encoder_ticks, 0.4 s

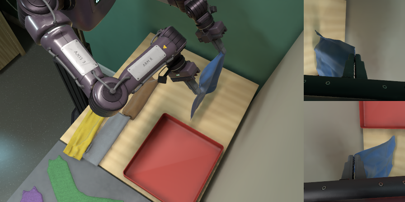R joints 67 25 -89 104 -77 -67 78, 528 -59 1090, 70 -9 -70, -70 10 -71, 2. L joints 0 16 -12 115 -19 -65 -58, 557 159 1100, 70 -10 -71, 70 -10 70, 2. Torso joints 938. Base. Camera 575 -615 1957, -18 45 -88, 91 41 2
2812,2335,1040,3228,1171,1285,2936,2,2047,2235,1908,3358,1835,1308,1388,2,938,0,0,2048

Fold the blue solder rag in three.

2808,2363,1043,3246,1168,1284,2943,0,2067,2241,1870,3349,1856,1305,1388,0,938,1,6,2062
